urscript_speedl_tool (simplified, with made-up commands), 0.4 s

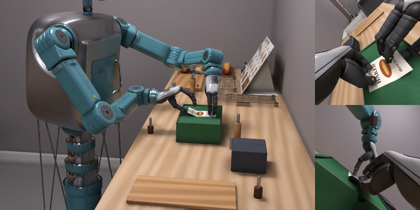R 134 485 1636, 78 61 -13, 60 -79 -10, 24, tips 15 24 124, 22 64 126, 4 63 125. L 211 497 1620, 0 100 0, -1 0 100, 21, tips 15 -29 125, 21 -65 125, 5 -65 125. Base. Camera 593, 0 28 96, 100 0 0

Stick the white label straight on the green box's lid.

right: speedl(in_tool([0.000, 0.000, 0.000, 0.00, 0.00, 0.00]), a=5)
right: rq_move(199)
right: set_thumb([-0.002, 0.008, 0.000])
right: set_index([0.000, 0.000, 0.000])
right: set_middle([0.000, 0.000, 0.000])
left: speedl(in_tool([0.000, 0.000, 0.000, 0.00, 0.00, 0.00]), a=5)
left: rq_move(204)
left: set_thumb([0.000, 0.000, 0.000])
left: set_index([0.002, -0.002, 0.001])
left: set_middle([-0.003, 0.001, 0.002])
set_base([0.000, 0.000, 0.000])
